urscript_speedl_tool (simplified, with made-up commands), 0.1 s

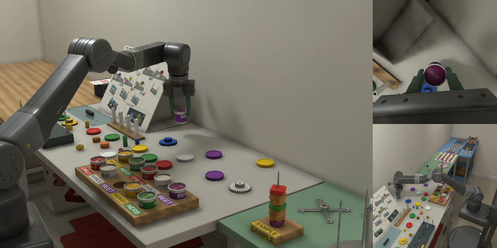R -33 540 1797, 2 99 14, 99 0 -12, 47. Base. Camera 629, -1 31 95, 100 2 0

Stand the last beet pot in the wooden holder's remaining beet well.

speedl(in_tool([-0.202, -0.043, -0.088, -0.02, 0.00, 0.13]), a=5)
rq_move(153)
set_base([0.000, 0.000, 0.00])
